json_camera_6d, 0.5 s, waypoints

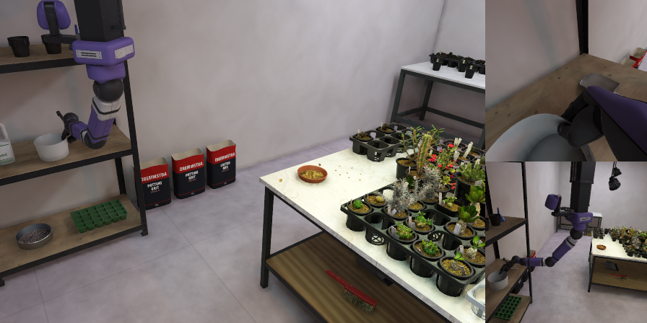R -1029 -136 2208, -73 58 37, 34 -17 92, 0, tips 15 40 122, 21 52 120, 4 54 123, -12 49 117, -27 51 106. Base. Camera 941, 2 -89 -46
{"arm": {"position": [-1.029, -0.136, 2.208], "rotation": [-0.596, -0.800, 0.070, 0.340, -0.173, 0.924], "gripper": 0.000, "thumb": [0.015, 0.040, 0.122], "index": [0.021, 0.052, 0.120], "middle": [0.004, 0.054, 0.123], "ring": [-0.012, 0.049, 0.117], "little": [-0.027, 0.051, 0.106]}, "base": [0.000, 0.000, 0.000]}

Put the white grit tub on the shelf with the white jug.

{"arm": {"position": [-1.029, -0.124, 2.213], "rotation": [-0.594, -0.801, 0.074, 0.340, -0.166, 0.926], "gripper": 0.000, "thumb": [0.020, 0.066, 0.108], "index": [0.020, 0.043, 0.117], "middle": [0.005, 0.045, 0.119], "ring": [-0.011, 0.046, 0.116], "little": [-0.027, 0.052, 0.107]}, "base": [0.000, 0.000, 0.000]}
